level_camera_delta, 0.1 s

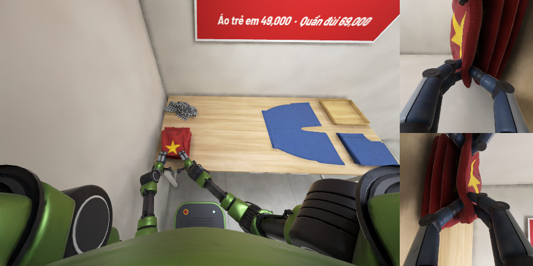R -128 853 378, -53 23 82, -12 -97 20, 2, tips 0 -11 145, 12 8 148, -12 8 148. L -243 857 376, 13 24 96, -3 97 -24, 2, tips 0 11 144, 12 -9 148, -12 -8 147. Base. Head 0 57. Camera 1738, 0 84 54, 100 0 0

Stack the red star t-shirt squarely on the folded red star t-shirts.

R501506500500500500498t500532480i500472484m500470483 L501506499499500500498t500470482i500529483m500526485 B500500500
